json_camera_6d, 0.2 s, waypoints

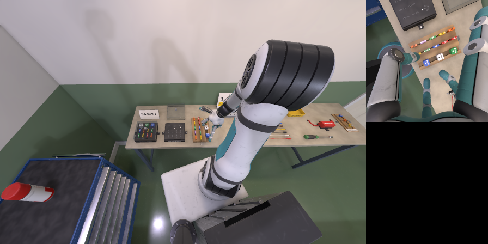R 174 12 827, -28 40 87, 94 -9 34, 60, tips 0 -38 146, 113 -37 129, 23 31 146, -23 31 146, -113 -37 129. Base. Camera 1723, 0 -58 -81
{"arm": {"position": [0.174, 0.012, 0.827], "rotation": [-0.214, -0.912, 0.351, 0.937, -0.091, 0.337], "gripper": 0.060, "thumb": [0.000, -0.038, 0.146], "index": [0.113, -0.037, 0.129], "middle": [0.023, 0.031, 0.146], "ring": [-0.023, 0.031, 0.146], "little": [-0.113, -0.037, 0.129]}, "base": [0.000, 0.000, 0.000]}

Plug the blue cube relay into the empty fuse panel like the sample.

{"arm": {"position": [0.179, 0.030, 0.850], "rotation": [-0.162, -0.875, 0.455, 0.971, -0.059, 0.232], "gripper": 0.061, "thumb": [0.000, -0.039, 0.146], "index": [0.113, -0.037, 0.129], "middle": [0.023, 0.031, 0.146], "ring": [-0.023, 0.031, 0.146], "little": [-0.113, -0.037, 0.129]}, "base": [0.000, 0.000, 0.000]}
